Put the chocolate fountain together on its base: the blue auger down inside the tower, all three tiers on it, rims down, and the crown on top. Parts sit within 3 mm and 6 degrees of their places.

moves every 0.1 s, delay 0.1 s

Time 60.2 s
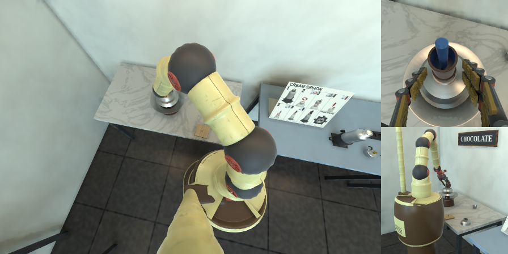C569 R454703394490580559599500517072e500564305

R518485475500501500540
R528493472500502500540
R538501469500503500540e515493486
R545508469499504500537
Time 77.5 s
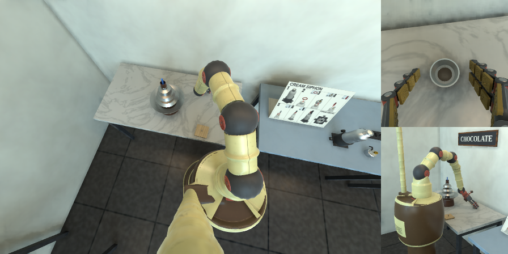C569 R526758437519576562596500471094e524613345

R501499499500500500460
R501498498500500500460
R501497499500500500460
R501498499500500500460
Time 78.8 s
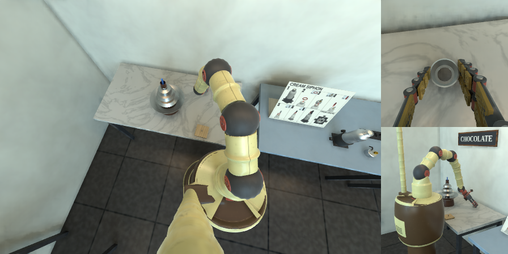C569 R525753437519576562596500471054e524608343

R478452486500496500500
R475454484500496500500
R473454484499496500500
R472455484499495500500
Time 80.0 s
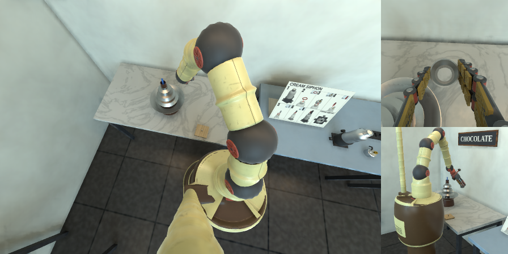C569 R491695418505576565600500492054e515559315

R469457482499494500500
R468458481499494500500
R466460480500494500500
R465463479500493500500
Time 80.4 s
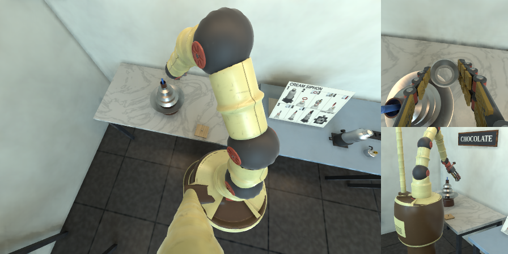C569 R478677410500576565600499500054e513546304

R463469478500492501500
R462476478500492501500
R466490480499493500500
R472504483499494500500
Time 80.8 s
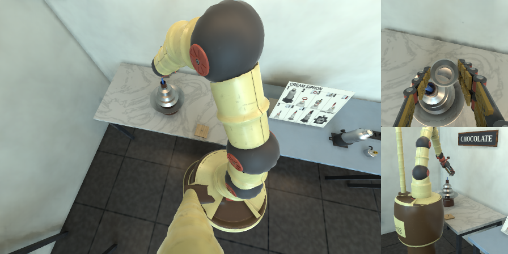C569 R462664401493576565599500511054e512540295

R483517489
R493522494
R499522497500499501500
R501517498
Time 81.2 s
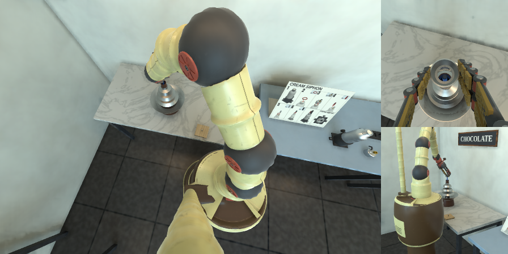C569 R453670397490577564599499516054e508542295

R501508498
R501501498
hold
hold
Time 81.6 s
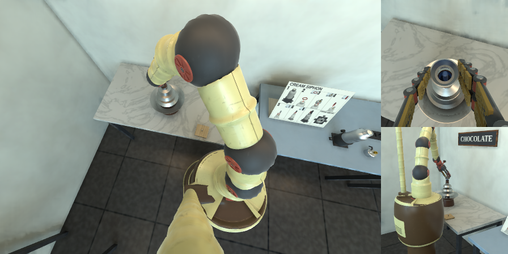C569 R453676396489576564599500517054e506545297

hold
R502502499
R503505499
R502506498
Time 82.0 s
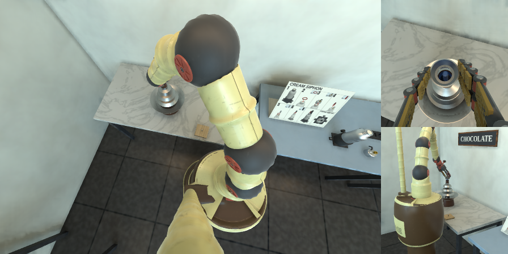C569 R453676396489577563599500517054e506545297

R501505498
R501505498
R502505499
R502506499
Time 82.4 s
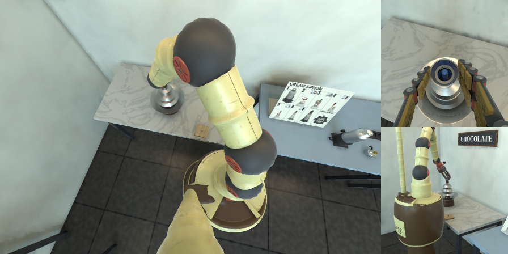C569 R453679396489576564599500517054e505547298

R502505499
hold
R501499498
hold
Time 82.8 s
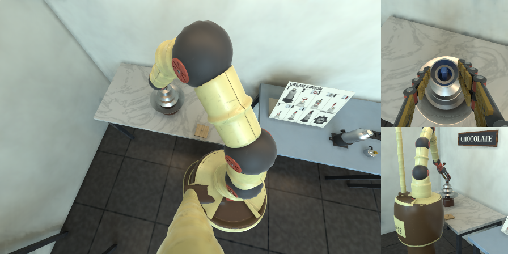C569 R453682396489576564599500517054e505549299

hold
R502498499500500500522
hold
hold
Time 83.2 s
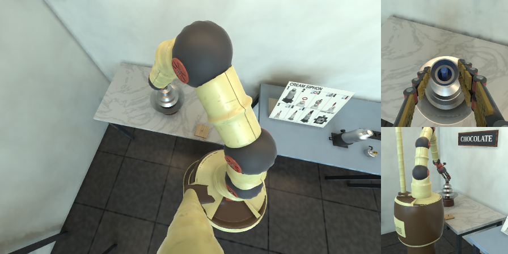C569 R453682396489577563599500517054e504549299

hold
hold
hold
hold
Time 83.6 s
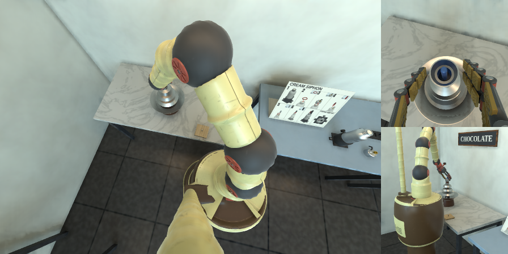C569 R453682396489577563599500517076e504549299

hold
R501497497
R502489491
R504479483501500500540
R506469474501500500540
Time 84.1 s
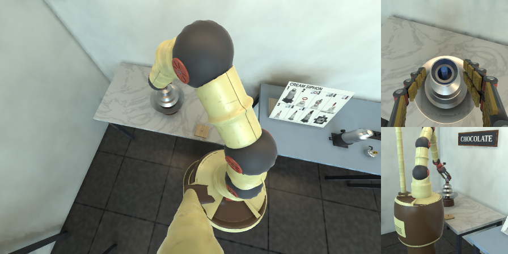C569 R454680395489577563599500517076e505547298

R506462469500500500540
R506460468500500500540
R506463469499500500540
R505472476499500500540
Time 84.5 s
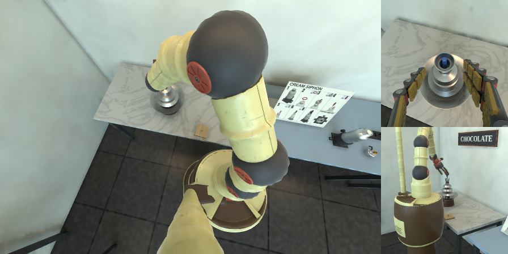C569 R456664382489576564599500517080e515534282

R504481485499500499540
R502491493499500499540
R500496498500500500500
R501499499
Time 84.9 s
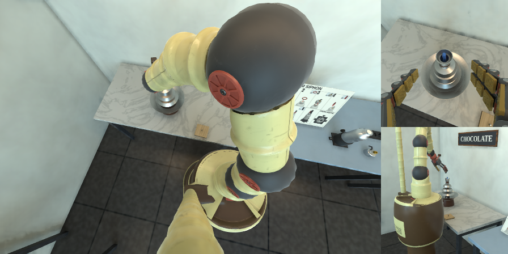C569 R456657377489576564599500517108e517532278

hold
hold
hold
hold
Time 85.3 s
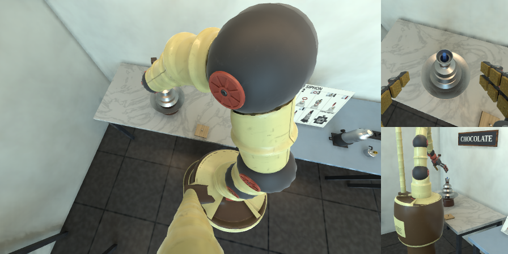C569 R457657376489576564599500517131e518532278

hold
hold
hold
hold
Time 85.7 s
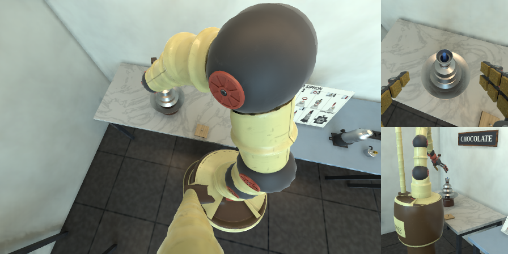C569 R457657376489576564599500517131e517532278

hold
hold
hold
hold
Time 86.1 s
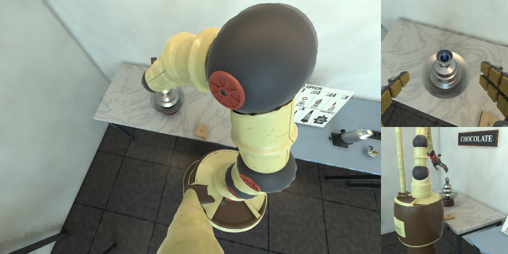C569 R457657376489576564599500517131e517532278

done
